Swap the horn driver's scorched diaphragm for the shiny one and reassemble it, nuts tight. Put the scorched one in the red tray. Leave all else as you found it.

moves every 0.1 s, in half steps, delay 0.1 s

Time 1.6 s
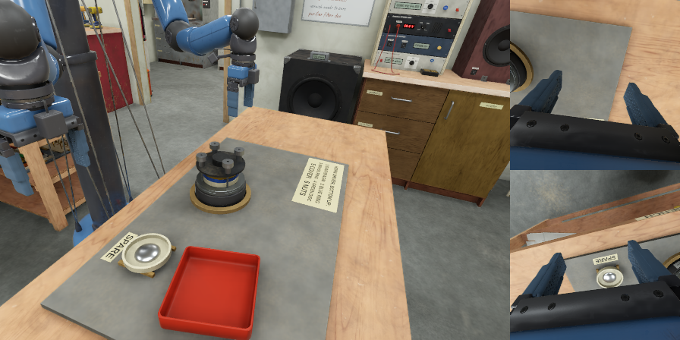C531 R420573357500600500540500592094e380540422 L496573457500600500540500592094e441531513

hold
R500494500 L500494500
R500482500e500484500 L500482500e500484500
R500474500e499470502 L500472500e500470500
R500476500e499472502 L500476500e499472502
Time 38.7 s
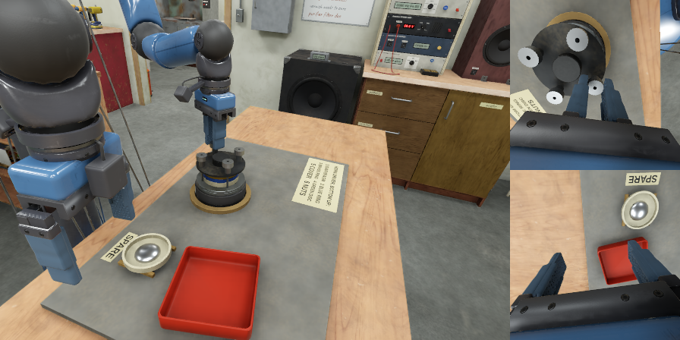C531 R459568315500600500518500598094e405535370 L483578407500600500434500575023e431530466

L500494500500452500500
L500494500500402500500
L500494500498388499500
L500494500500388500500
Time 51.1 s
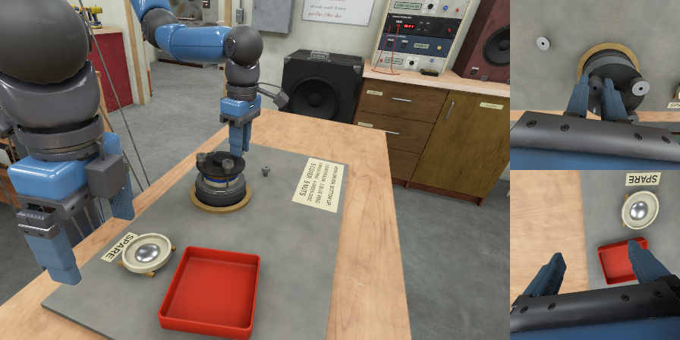C531 R459568315500600500519500598094e405535370 L498579401500600500467500406022e442521458

L500500500500384500500
L500500500500386500500
L500500500500386500500
L500500500499384502500
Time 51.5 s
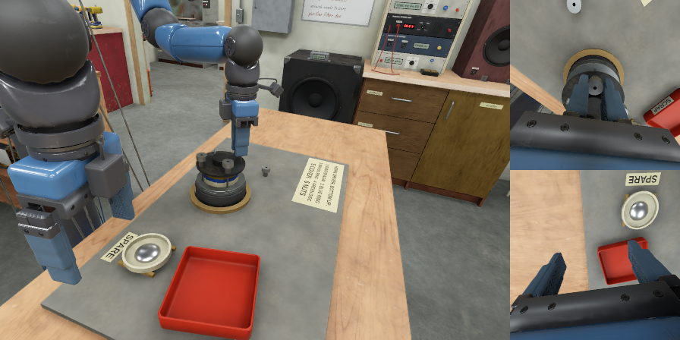C531 R459568316500600500518500598094e405535370 L498579401500600500552500415022e442521458

L500500500499384502500
L500500500500386500500
L500500500500386500500
L500500500500386500500
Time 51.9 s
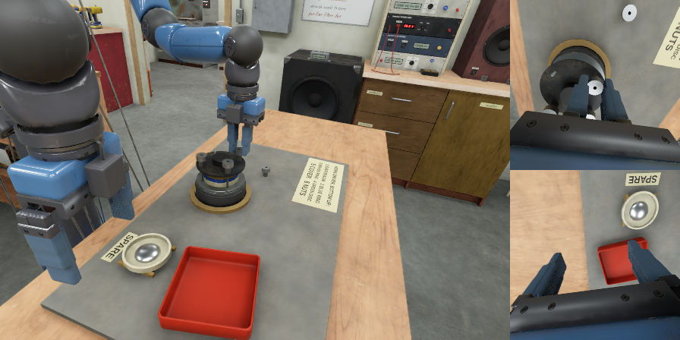C531 R459568316500600500518500598094e405535370 L498579401500600500599500486022e442521458

L500500500500384500500
L500500500498384499500
L500500500498386499500
L500500500500386500500
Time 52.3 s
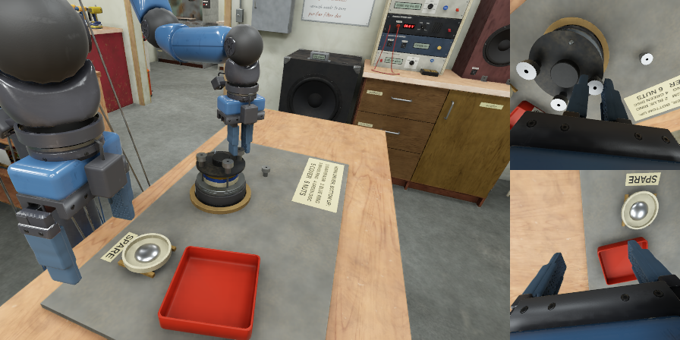C531 R459568315500600500519500598094e405535370 L498579401500600500565500576022e442521458

L500500500500384500500
L500500500498386499500
L500500500498386499500
L500500500500384500500
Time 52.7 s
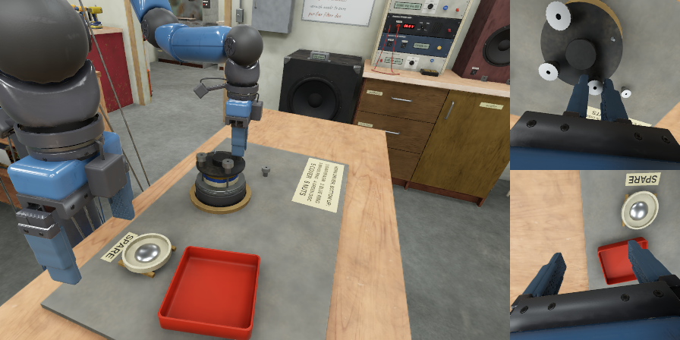C531 R459568315500600500519500598094e405535370 L498579401500600500494500600022e442521458

L500500500500386500500
L500500500500386500500
L500500500500392500510
L500500500500434500508
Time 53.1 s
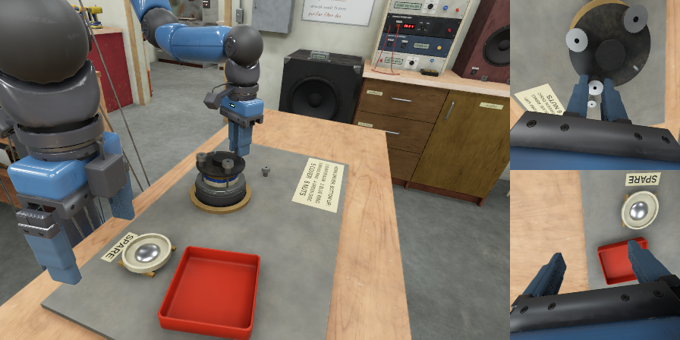C531 R459568316500600500518500598094e405535370 L498579401500600500419500559022e442521458

L500500500500478500500
hold
hold
hold
L499498502498550499500
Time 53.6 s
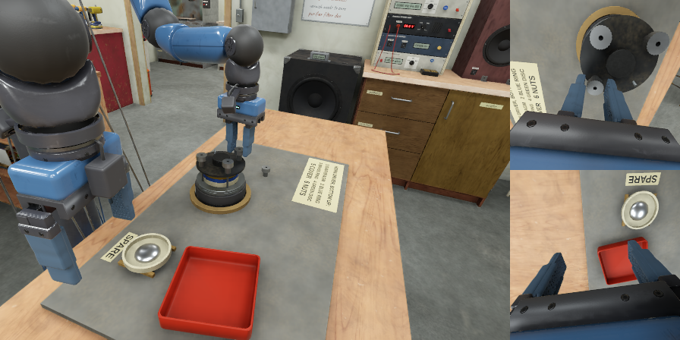C531 R459568316500600500518500598094e405535370 L498579401500600500409500542030e442521458

L499500502498600499500
L500500500500614500500
L500500500501614498500
L500500500501614498500
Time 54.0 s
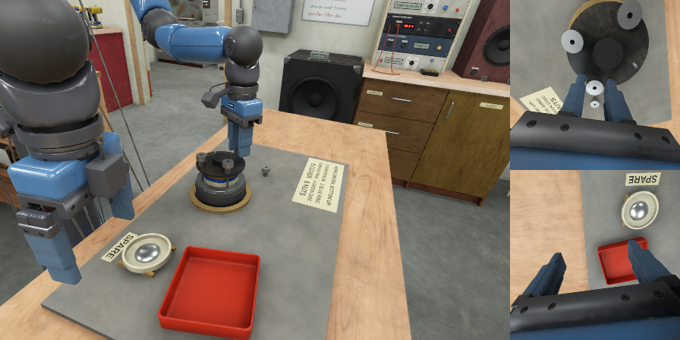C531 R459568316500600500519500598094e405535370 L498579401500600499458501591030e442521459

L500500500500614500500
L500498500500616500500
L499500502500616500500
L499500502500614500500
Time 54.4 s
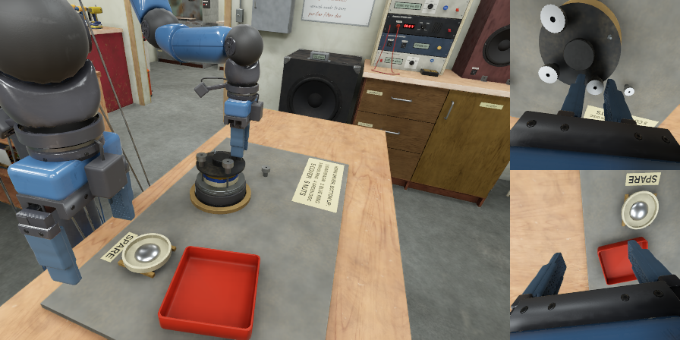C531 R459568315500600500518500598094e405535370 L498579401500600499545500590030e442521459

L500500500501614498500
L500500500501614498500
L500500500500614500500
L500498500500616500500
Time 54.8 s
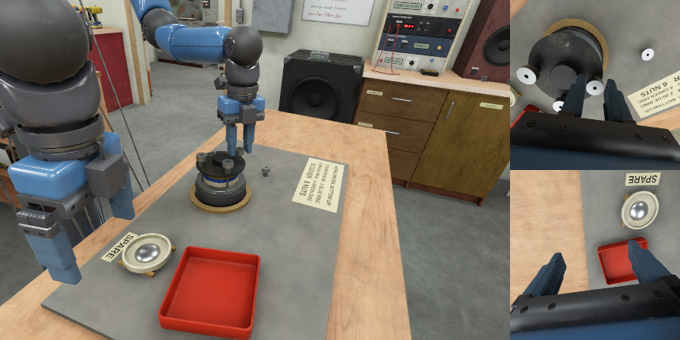C531 R459568316500600500519500598094e405535370 L498579401500600500597500523030e442521458

L500498500501616498500
L500500500501614498500
L499500502500614500500
L499500502500614500500
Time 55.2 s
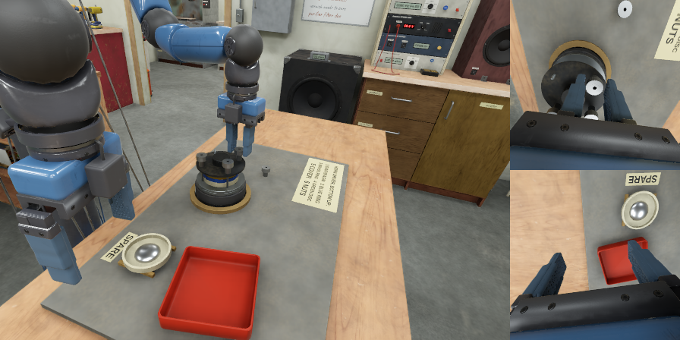C531 R459568316500600500519500598094e405535370 L498579401500600500579500439030e442521458

L500500500500614500500
L498500499500614500500
L500498500500616500500
L500498500500616500500
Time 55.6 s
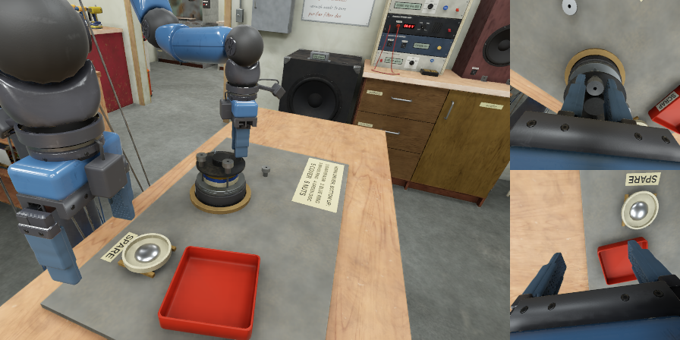C531 R459568316500600500519500598094e405535370 L498579401500600500503500400030e442521458

L500500500498606499470
L500500500498564499500
L499500502500522500500
hold
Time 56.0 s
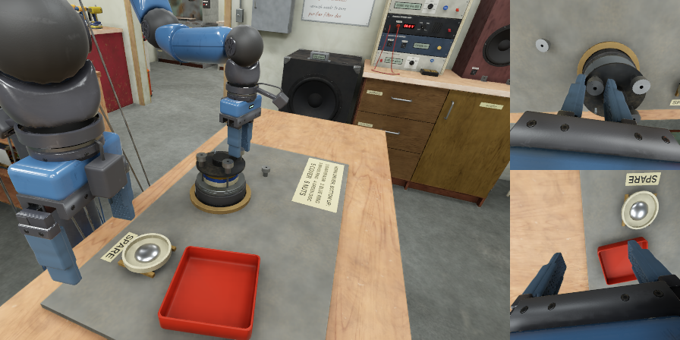C531 R459568316500600500518500598094e405535370 L498579401500600499444499417030e442521459

hold
hold
L500498500501492498500
L500498500500450500500
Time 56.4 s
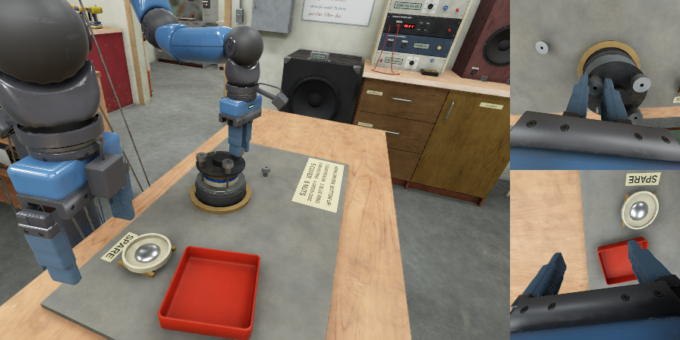C531 R459568315500600500519500598094e405535370 L498579401500600500444500417022e442521458

L500498500500406500500
L500498500500390500500
L500498500500386500500
L500498500500386500500
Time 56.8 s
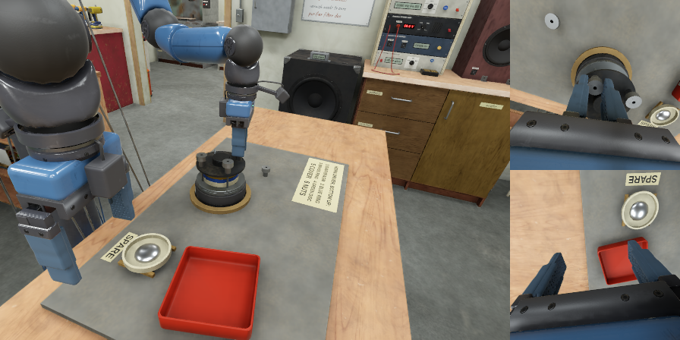C531 R459568315500600500519500598094e405535370 L498579401500600500510500401022e442521458

L500498500500386500500
L500498500500384500500
L500498500500384500500
L500498500500386500500
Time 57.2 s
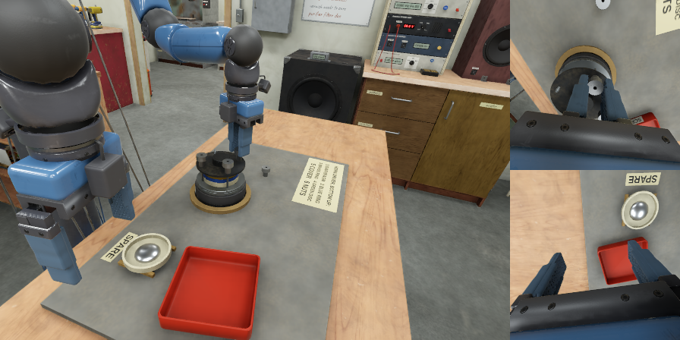C531 R459568315500600500519500598094e405535370 L498579401500600500584500445022e442521458

L499498502498386499500
L499498502498384499500
L499498502500384500500
L499498502498386499500
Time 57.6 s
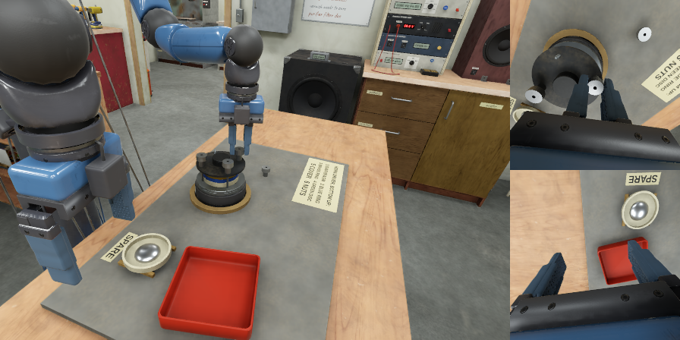C531 R459568315500600500519500598094e405535370 L498579401500600500595500530022e442521458

L499498502498386499500
L499498502500384500500
L499498502500386500500
L500498500500386500500
